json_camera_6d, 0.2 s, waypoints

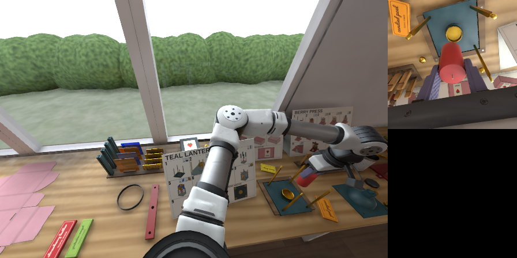R 465 183 519, 0 68 74, -99 9 -8, 40. Base. Head -7 39. Camera 674, 0 -78 -63
{"arm": {"position": [0.465, 0.183, 0.519], "rotation": [0.122, 0.731, -0.671, -0.993, 0.090, -0.082], "gripper": 0.040}, "base": [0.000, 0.000, 0.000], "head": [-0.122, 0.679]}

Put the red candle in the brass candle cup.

{"arm": {"position": [0.465, 0.224, 0.552], "rotation": [0.121, 0.730, -0.672, -0.993, 0.091, -0.080], "gripper": 0.000}, "base": [0.000, 0.000, 0.000], "head": [-0.124, 0.679]}
